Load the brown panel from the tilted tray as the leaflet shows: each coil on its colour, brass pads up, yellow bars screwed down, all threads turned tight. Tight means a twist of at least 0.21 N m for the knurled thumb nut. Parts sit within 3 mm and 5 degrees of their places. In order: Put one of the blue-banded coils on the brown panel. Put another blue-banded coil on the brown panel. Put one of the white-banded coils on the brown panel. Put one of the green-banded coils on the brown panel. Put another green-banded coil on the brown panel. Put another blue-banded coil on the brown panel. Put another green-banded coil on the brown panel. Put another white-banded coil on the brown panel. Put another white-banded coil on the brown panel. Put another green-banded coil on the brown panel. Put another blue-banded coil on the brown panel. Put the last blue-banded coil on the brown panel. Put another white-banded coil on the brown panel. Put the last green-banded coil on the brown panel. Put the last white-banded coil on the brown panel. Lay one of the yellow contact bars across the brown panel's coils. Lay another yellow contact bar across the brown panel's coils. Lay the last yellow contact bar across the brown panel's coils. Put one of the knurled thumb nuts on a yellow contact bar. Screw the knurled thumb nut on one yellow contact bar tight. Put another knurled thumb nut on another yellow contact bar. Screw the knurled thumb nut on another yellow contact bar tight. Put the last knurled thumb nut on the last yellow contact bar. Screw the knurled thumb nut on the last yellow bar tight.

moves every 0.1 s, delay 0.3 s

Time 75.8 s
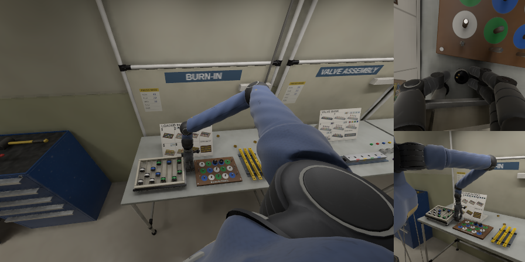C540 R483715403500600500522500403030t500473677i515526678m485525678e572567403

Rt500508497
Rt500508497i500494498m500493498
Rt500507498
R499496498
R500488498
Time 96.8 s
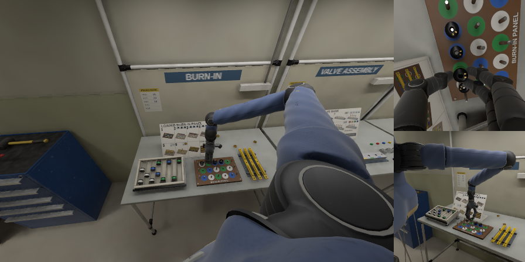C540 R521703411500600500487500401024t500476676i515524678m485520677e613563388

hold
hold
hold
R500497498
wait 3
R498499498
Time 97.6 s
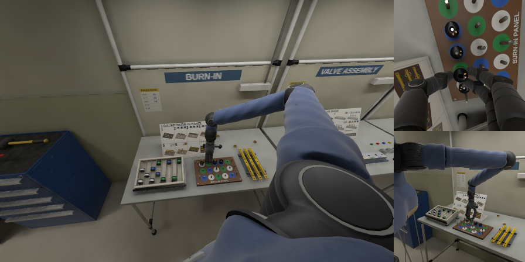C540 R521703411500600500487500401024t500476676i515524678m485520677e613563388

R496499498
R497501498
R499504498
R500509498
R500512499
R500512499
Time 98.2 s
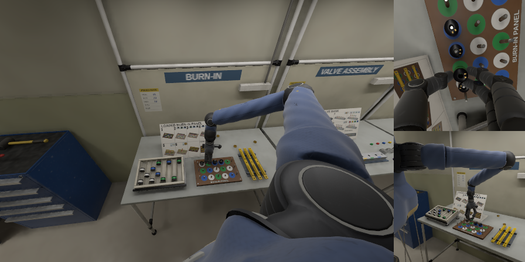C540 R520704411500600500487500401024t500476676i515524678m485520677e612564388

R500510498
R499506498t500506499i500492498m500497499
R500503499
hold
R500499498
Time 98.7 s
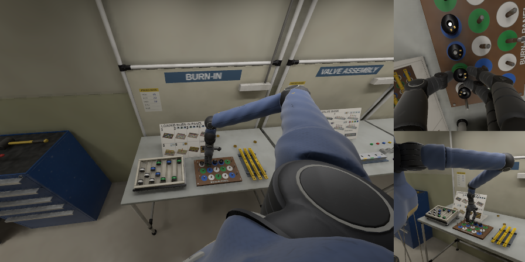C540 R520710411500600500487500401024t500476676i515524678m485520677e610567389

hold
hold
Rt500504498i500495498m500499499
Rt500501500i500498500m500499500
Rt500499500i500501500m500501500
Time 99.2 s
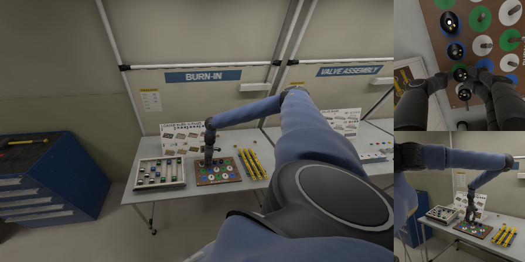C540 R520711411500600500487500401023t500476677i515524678m485520677e610567389

Rt500498500i500502500m500502500
Rt500497500i500503500m500504500
Rt500497500i500503500m500504500
Rt500497500i500502500m500504500
Rm500503501
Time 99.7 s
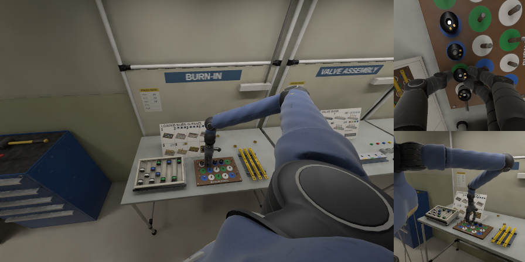C540 R520711411500600500487500401028t500474677i515527679m485522677e610567389

R500497499i500499500m500503501
R499488499e503495499
R495479498500500501500e503492499
R481476494502500503500m500501500e499492501
R466477490503501504500t500503500i500497499m500498500
R455478489504502505500t500504499i500496499
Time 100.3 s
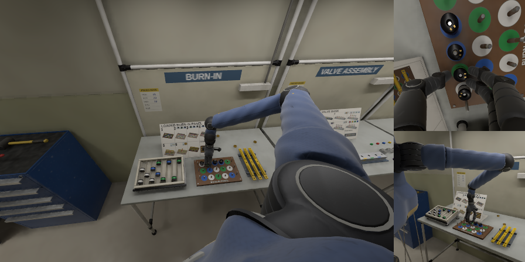C540 R520708411500600500487500401034t500471677i515528679m485527678e611565389

R451480488504502506500t500503500i500497500
R450480488505502506500t500503499i500497499m500498499
R451479487505501506500t500500501i500500501m500499500e480498510
R451479487504501507500i500501500e479496510
R451479487504502507500t500499500i500501500
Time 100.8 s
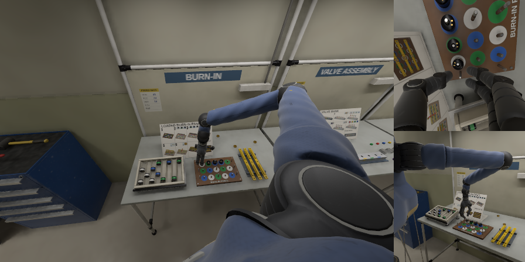C540 R499697406491599506484505401028t500474676i515524678m485525678e603564393

R451479487504502506500
R454480488504501506500
R464485490504501505500
R475489493503501504500
R488496495
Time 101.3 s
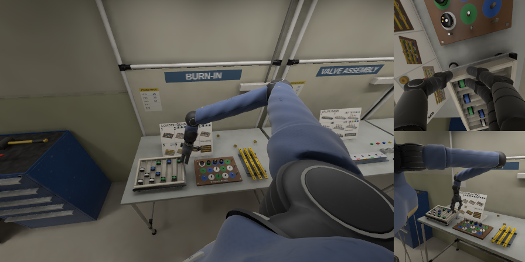C540 R473685400480597515480511403028t500474676i515524678m485524678e589562399

R496501497
R500502499
R500501499
hold
R500500498
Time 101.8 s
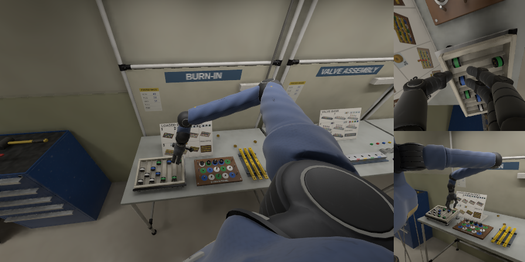C540 R464683398476595518479513403028t500474676i515525678m485524678e585563400

hold
hold
hold
hold
R499506500e499501500
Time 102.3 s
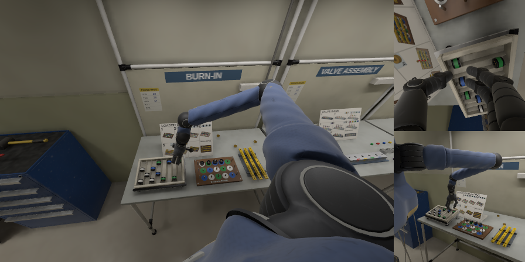C540 R464684398476595518479513403028t500474676i515525678m485524678e585563400

R499513502
R499515502
R500512501
R500508500
R500504498
R500502494
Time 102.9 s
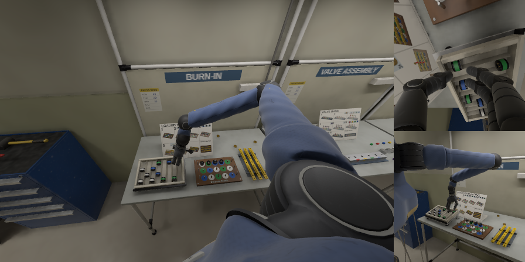C540 R464690399476596518479513403028t500474676i515525678m485524678e584566400

R500501491
R500501490
R501500490
R501500493
R500499496
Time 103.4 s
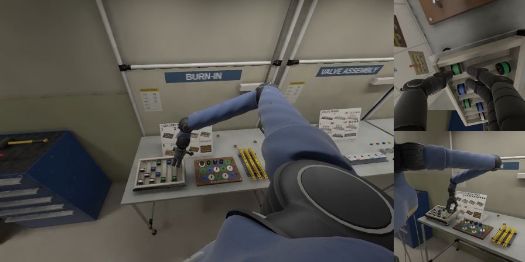C540 R464693397476595518479513403028t500474676i515525678m485524678e583568400

R500497499
R500495501
R501495501
hold
R500498499
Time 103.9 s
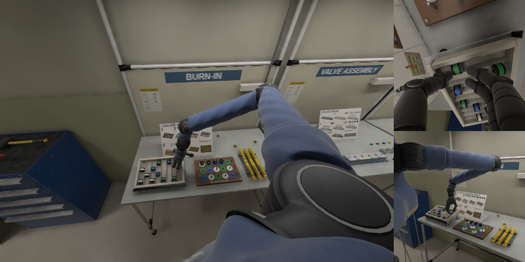C540 R464693395476595518479513403028t500474676i515525678m485524678e584568400

hold
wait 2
R499504500
R499509502t500503500i500496500m500496500
R499510502t500504500
R500506501t500504500i500496500m500495500
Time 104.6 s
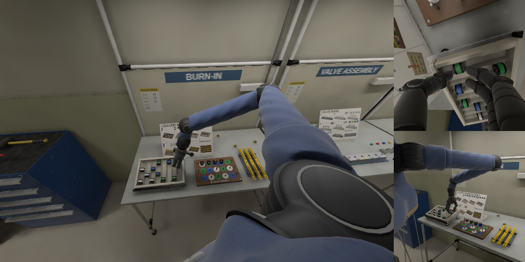C540 R464692396476595518479513403028t500474676i515525678m485524678e584568400

R500502499t500504500i500496500m500495500
Rt500504500i500495500
Rt500501500i500499500m500499500
Rt500504499i500497499m500498499
Rt500507497i500494497m500496498
